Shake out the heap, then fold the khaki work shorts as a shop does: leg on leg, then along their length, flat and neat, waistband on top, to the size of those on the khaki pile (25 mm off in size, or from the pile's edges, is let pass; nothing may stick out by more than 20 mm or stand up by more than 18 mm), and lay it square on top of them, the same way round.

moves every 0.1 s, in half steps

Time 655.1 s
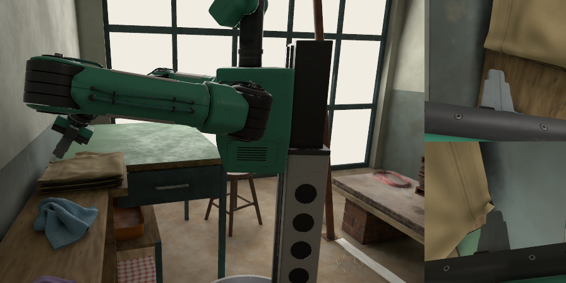C514 R351584531442579478424439478000e445520610 L378574486448586499583550524000e427511398

R491506479
R491510485502502502500
R493514487504502502500
R495516488
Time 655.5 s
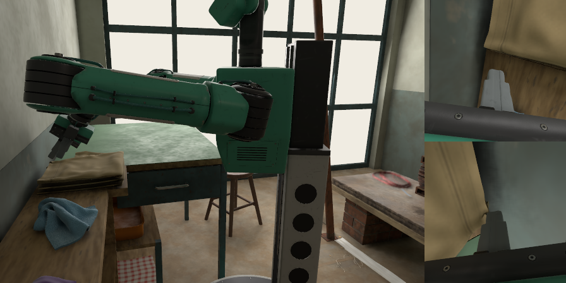C514 R349586527441579481425438477000e443521605 L378574486448586499583550524000e427511397

R495516492502502500500
R496518496502502500500
R500516502
R499514508
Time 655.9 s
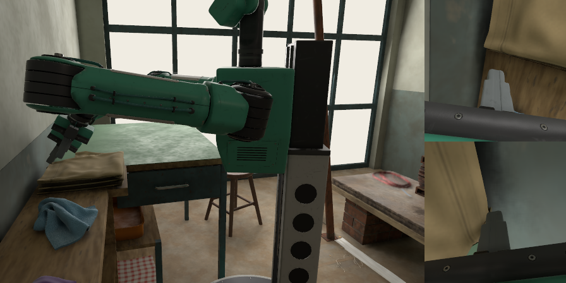C514 R348590526441579482425438477000e441523603 L378574486448586499583550524000e427511397

R497512510
R497514510
R499512508
R502510506
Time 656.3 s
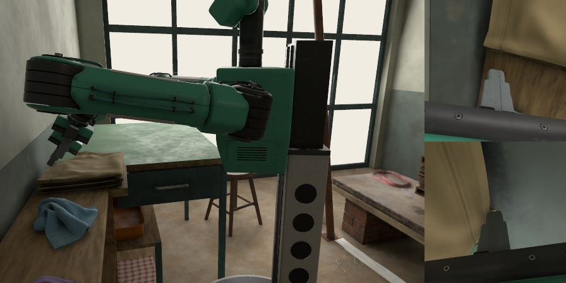C514 R347593528441579482425438478000e441525604 L378574486448586499583550524000e427511397

R502508502
R502508502
hold
hold
hold
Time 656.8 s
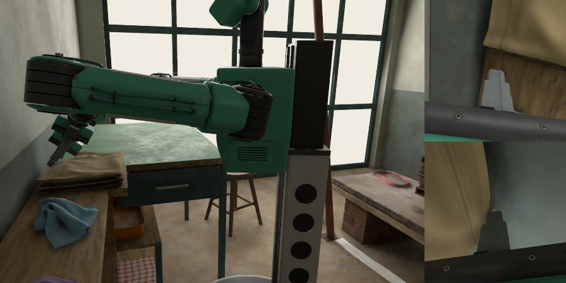C514 R347593528440578482425438478000e441525604 L378574486448586499583550524000e427511397

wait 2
R502498502
R502490502
R504482502
R504474500e498482496
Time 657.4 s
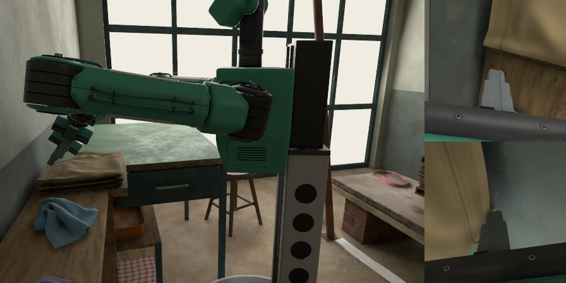C514 R347592529441579482425438478000e442525604 L378574486448586499583550524000e427511398

R506468500
R506468498
R508472501
R508476503500500500540
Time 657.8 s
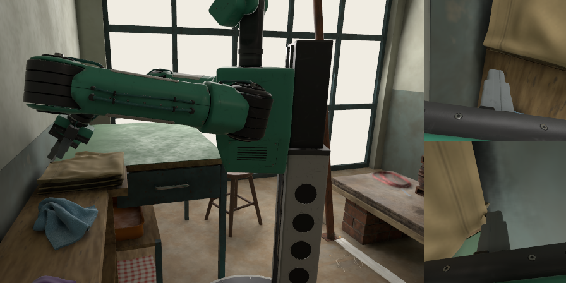C514 R348586529441579482425438477000e443520605 L378574486448586499583550524000e427510397

R510480507498498502540
R511482511494496504540
R513484519492496505527
R516484525492494505500
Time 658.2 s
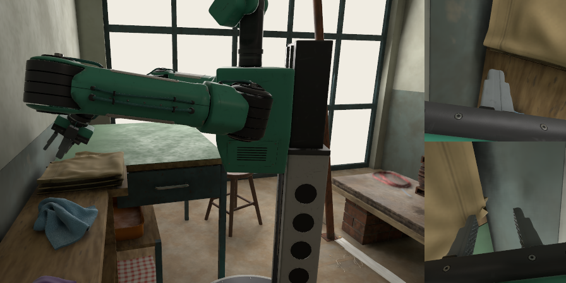C514 R350583531439577478427436478050e446520610 L378574486448586499583550524000e427511397

R518486533494494504500
R520486537494494504500
R519488541492496503500
R521490545492496503500
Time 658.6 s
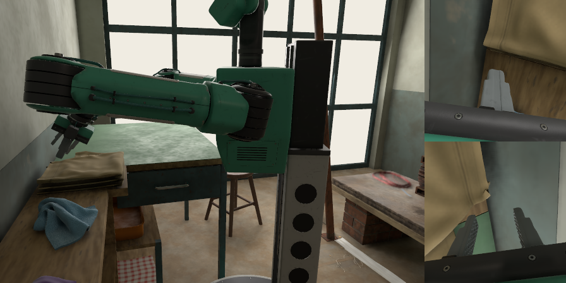C514 R353580539438573472429432479050e453521619 L378574486448586499583550524000e427511397

R523492546492494505500
R521490545494494506500e539502541
R521492541494494504500e538502537
R519494539492496503520e534508532
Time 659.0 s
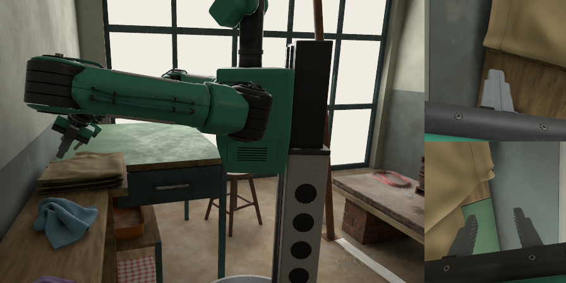C514 R357578549437570466433429479050e461522629 L378574486448586499583550524000e427511397

R521498539492496503500e536512532
R523500540494494506500e536510530
R523502542496494506500
R525506544494494506500
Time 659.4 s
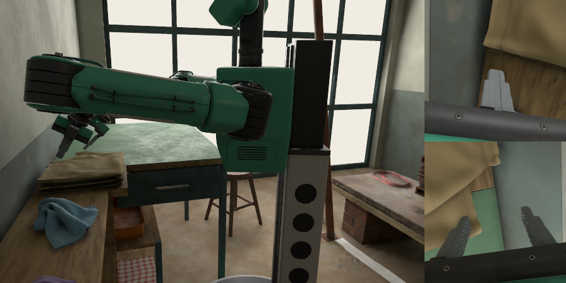C514 R362579558436566460436426481070e470524636 L378574486448586499583550524000e427510398

R527508546494496506500
R527508548494496506500
R527508546494494506500
R525510546494494506500
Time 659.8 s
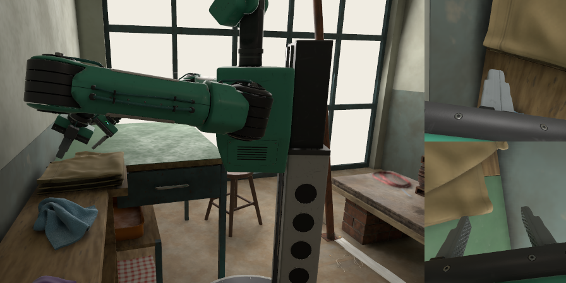C514 R367581569435561454440422482070e480527642 L378574486448586499583550524000e427510398

R523510542496496506500
R522510538496496506500
R520508529494494504500
R516506525494494504500
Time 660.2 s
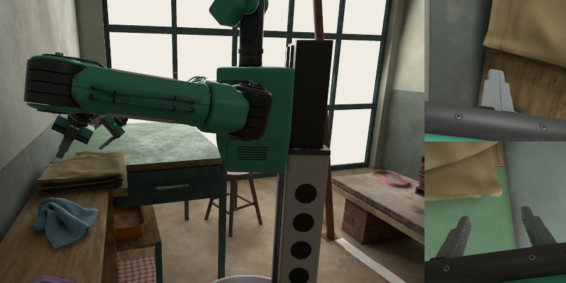C514 R371583577435556449443419483070e489531647 L378574486448586499583550524000e427510397

R511502517496494506500
R507500511496496506500
hold
hold
